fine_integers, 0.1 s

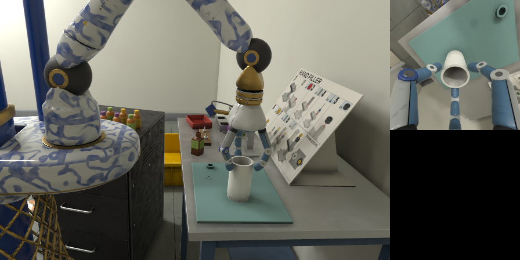R 489 -141 906, 0 0 -100, 87 49 0, 59, tips 0 -38 147, 32 19 146, -33 19 146. Base. Camera 296 -801 1234, 11 93 -35, 99 -9 5
48881,-14087,90649,-15830,-27120,-37,5925,0,-3756,14655,3237,1880,14643,-3280,1897,14631,0,0,0

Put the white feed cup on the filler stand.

48901,-14080,90279,-15840,-27141,-54,5195,0,-3270,14654,2848,1683,14643,-2883,1699,14630,13,-7,1
